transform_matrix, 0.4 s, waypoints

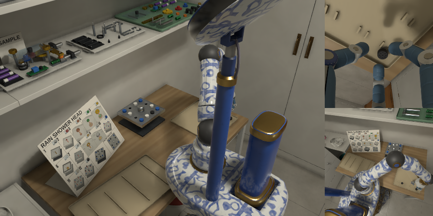R 240 -461 83, 0 1 -100, 6 -100 -1, 33, tips 0 -24 147, 21 12 147, -21 12 146. Base. Camera -408 829 1118, 53 -61 -59, -76 -65 -2
matrix: 0.998 0.061 -0.002 0.240 0.061 -0.998 0.005 -0.461 -0.002 -0.005 -1.000 0.083; gripper: 0.033; thumb: 0.000 -0.024 0.147; index: 0.021 0.012 0.147; middle: -0.021 0.012 0.146
base: 0.000 0.000 0.000

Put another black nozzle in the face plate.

matrix: 1.000 -0.027 -0.003 0.213 -0.027 -1.000 0.001 -0.488 -0.003 -0.001 -1.000 0.073; index: 0.022 0.012 0.146
